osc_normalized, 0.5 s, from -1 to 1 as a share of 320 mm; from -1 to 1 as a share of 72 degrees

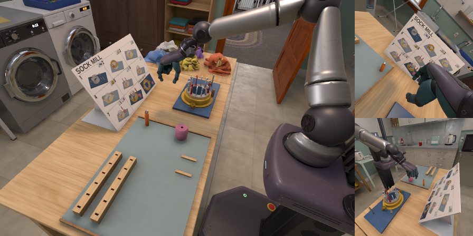R 607 -132 185, 1 2 -100, 96 27 2, 25, tips 15 19 124, 15 74 126, 6 44 74, -10 40 65, -22 39 60. Base. Camera 286 516 624, 28 -69 -67, -90 -43 7

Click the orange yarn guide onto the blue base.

[0.067, 0.278, -0.097, -0.005, 0.020, -0.342, 0.49, 0.000, 0.000, 0.000, 0.000, 0.000, 0.000, 0.000, 0.000, 0.000, 0.000, 0.000, 0.000, 0.000, 0.000, 0.000, 0.000, 0.000, 0.000]
